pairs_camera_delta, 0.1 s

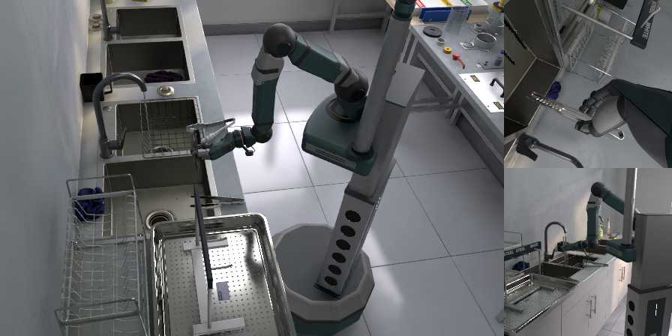R -194 -64 1695, -89 -7 44, -41 54 -73, 17, tips 15 29 125, 25 59 126, 6 63 125. Base. Camera 1376, 7 -70 -71

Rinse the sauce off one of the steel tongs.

position x=+21 y=+39 z=-44 rotation rx=+0.4 ry=-4.6 rz=-4.6 grip=-15 thumb thumb_x=+1 thumb_y=+3 thumb_z=-1 index index_x=-1 index_y=-3 index_z=-1 middle middle_x=+0 middle_y=-1 middle_z=+1
